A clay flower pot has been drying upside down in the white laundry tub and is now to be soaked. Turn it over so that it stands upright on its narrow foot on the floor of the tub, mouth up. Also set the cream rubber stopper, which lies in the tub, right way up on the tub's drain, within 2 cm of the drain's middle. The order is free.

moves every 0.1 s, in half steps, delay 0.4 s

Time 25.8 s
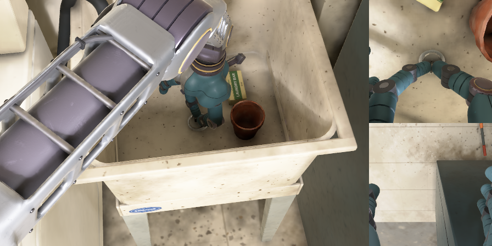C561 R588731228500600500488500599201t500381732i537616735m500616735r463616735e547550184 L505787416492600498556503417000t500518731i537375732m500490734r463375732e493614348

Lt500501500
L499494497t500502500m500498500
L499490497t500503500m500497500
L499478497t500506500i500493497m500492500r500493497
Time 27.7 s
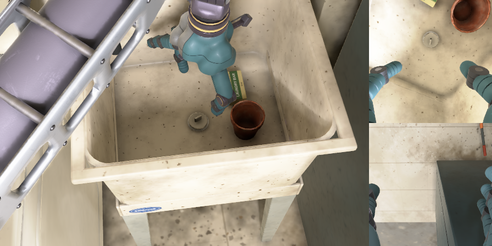C561 R588731228500600500488500599201t500381732i537616735m500616735r463616735e547550183 L506747413493600499556504417123t500578732i537336706m500427735r463336706e495574345

hold
hold
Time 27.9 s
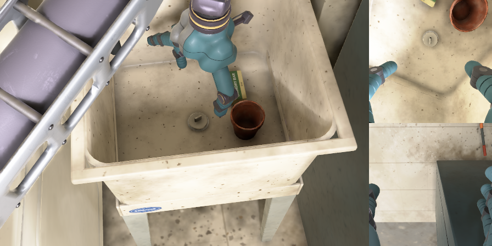C561 R588731228500600500488500599201t500381732i537616735m500616735r463616735e547550184 L506745413493600499556503417139t500585732i537336706m500418735r463336706e495572344

hold
hold
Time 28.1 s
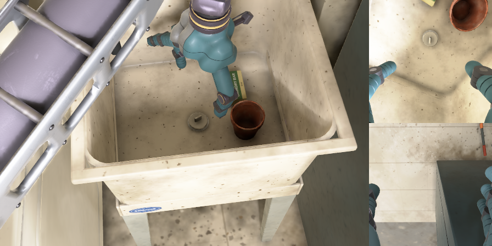C561 R588731228500600500488500599201t500381732i537616735m500616735r463616735e547550184 L506746413492600499556503417139t500585732i537336706m500418734r463336706e495572344

hold
hold
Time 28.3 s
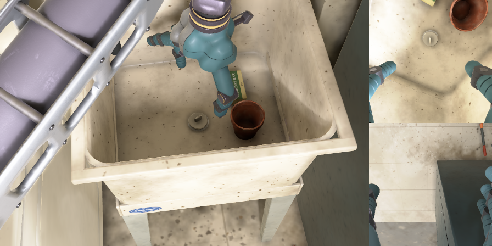C561 R588731228500600500488500599201t500381732i537616735m500616735r463616735e547550184 L506745413492600499556503417139t500585732i537336706m500418734r463336706e495572344

hold
hold
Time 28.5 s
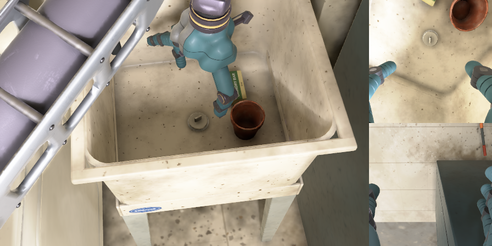C561 R588731228500600500488500599201t500381732i537616735m500616735r463616735e547550183 L506746413492600499556503417139t500585732i537336706m500418734r463336706e495572344

hold
hold
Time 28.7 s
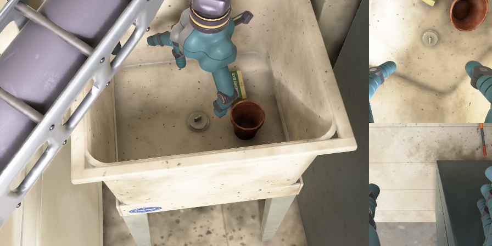C561 R588731228500600500488500599201t500381732i537616735m500616735r463616735e547550183 L506746413492600499556503417139t500585732i537336706m500418734r463336706e495572344

hold
hold
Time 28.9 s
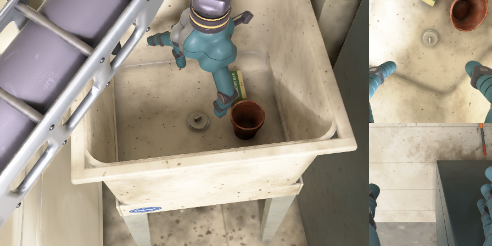C561 R588731228500600500488500599201t500381732i537616735m500616735r463616735e547550183 L506746413492600499556503417139t500585732i537336706m500418734r463336706e495572344

done
